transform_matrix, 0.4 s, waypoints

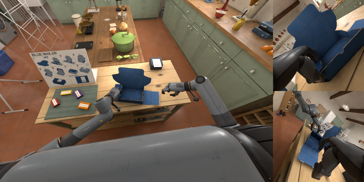R 416 -282 897, 11 29 -95, 34 89 31, 27, tips 17 17 107, 27 76 109, 6 44 75, -13 40 67. L 472 87 855, 26 -2 -96, -87 42 -25, 47, tips 16 -15 124, 26 -79 125, 6 -79 125, -15 -79 121. Head -8 59. Camera 115 -10 1493, 51 -7 -85, -14 -99 0
right matrix: -0.933 0.341 0.111 0.416 0.359 0.888 0.287 -0.282 -0.001 0.308 -0.952 0.897; gripper: 0.027; thumb: 0.017 0.017 0.107; index: 0.027 0.076 0.109; middle: 0.006 0.044 0.075; ring: -0.013 0.040 0.067
left matrix: -0.411 -0.873 0.264 0.472 -0.907 0.420 -0.023 0.087 -0.091 -0.249 -0.964 0.855; gripper: 0.047; thumb: 0.016 -0.015 0.124; index: 0.026 -0.079 0.125; middle: 0.006 -0.079 0.125; ring: -0.015 -0.079 0.121
head: -0.140 1.027

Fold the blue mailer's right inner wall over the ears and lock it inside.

right matrix: -0.917 0.392 0.080 0.434 0.400 0.893 0.207 -0.262 0.009 0.222 -0.975 0.858; thumb: 0.018 0.017 0.108
left matrix: -0.410 -0.882 0.234 0.470 -0.909 0.417 -0.019 0.088 -0.081 -0.220 -0.972 0.844; gripper: 0.045; index: 0.026 -0.078 0.124; middle: 0.006 -0.074 0.126; ring: -0.016 -0.079 0.121
